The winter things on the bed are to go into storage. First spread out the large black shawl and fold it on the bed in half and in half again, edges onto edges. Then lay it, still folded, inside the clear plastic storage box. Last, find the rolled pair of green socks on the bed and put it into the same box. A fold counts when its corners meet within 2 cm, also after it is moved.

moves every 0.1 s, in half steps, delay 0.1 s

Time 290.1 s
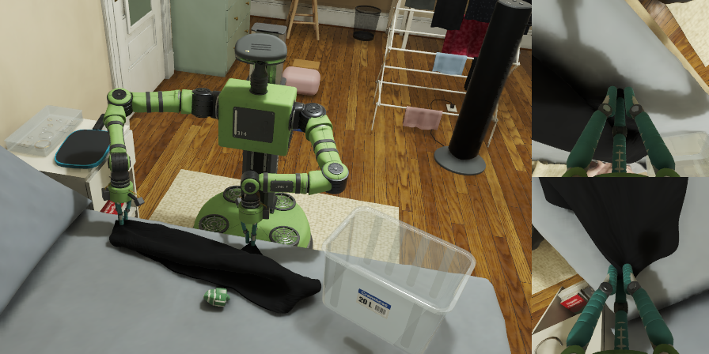C536 R386790586498599485494485401010e376713661 L505790567504599485562509578013e572730582

R478474525506510498500 L548468514504544499500
R478476525506510498500 L551468511502544499495
R478476525504510499500 L553468510502544499495e561472519
R478476525504510499500 L553470510502544499495e561474522
R478476522504510499500 L550470510501542497500e556474522
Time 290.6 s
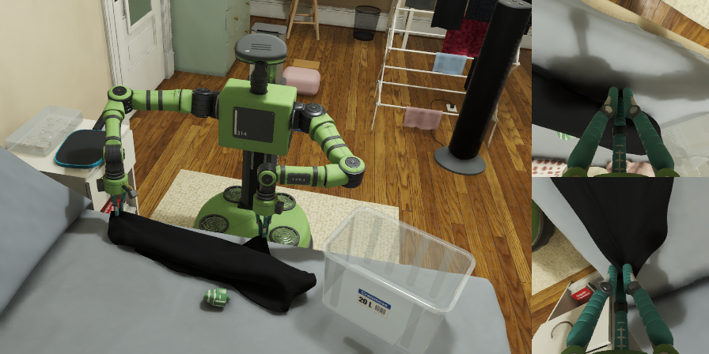C536 R381784592498599489487489401010e375713666 L516783569500599486584508554009e585724585

R480478521504510499500 L547472509501540497500e552476523
R484482516503508498500 L539478508499532498500e543482521
R489486512502506499500 L528484505500524500500
L514492503500514500500
L506496501
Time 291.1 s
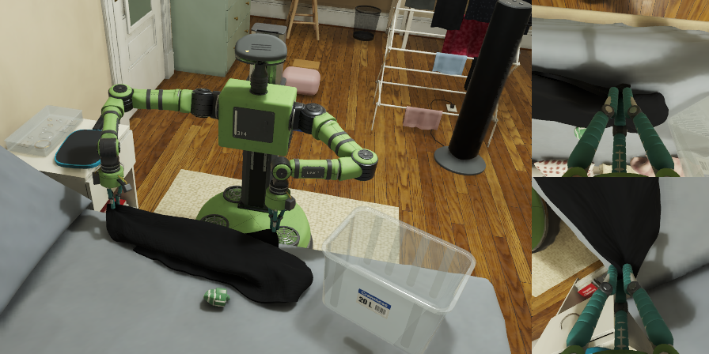C536 R378781595498600491482491402010e375713669 L523778571497599486594507534009e594721590

R498500501
hold
hold
R500500500
hold
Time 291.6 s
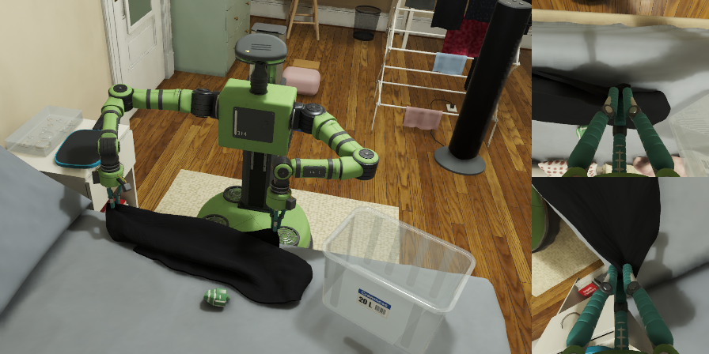C536 R378781595498600492482491402010e375713669 L523778571497599486594507533009e594721590

hold
hold
hold
hold
R499458491489500502500 L502462489493500500500
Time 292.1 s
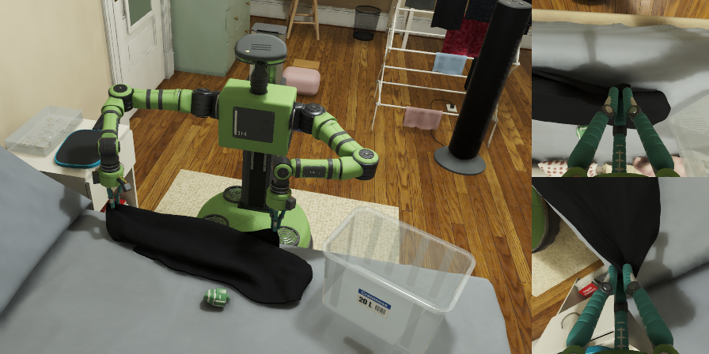C536 R378781595498600491482491402010e375713669 L523778571497599486594507533009e594721590

R496416483479500505500 L503424476485500503500
R494380477470502506500 L505390465476500504500
R494374477470502506500 L505384465475500505500
R497376473469502504500 L503384462473500503500
R495376467469500504500 L502384460472500505500
